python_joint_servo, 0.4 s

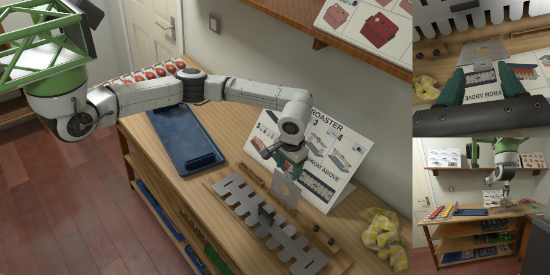R joints -4 78 80 72 -68 -92 -63, 835 -322 1111, 14 -1 -99, 5 100 0, 57. Torso joints 593. Base. Camera 191 -699 1905, 46 56 -68, 77 -63 0
arm.servo_j([-0.078, 1.354, 1.401, 1.261, -1.186, -1.598, -1.093])
arm.gripper.move(0.057)
torso.move(0.593)
base.move(0.000, 0.000, 0.000)

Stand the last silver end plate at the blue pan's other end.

arm.servo_j([-0.075, 1.313, 1.442, 1.221, -1.160, -1.535, -1.090])
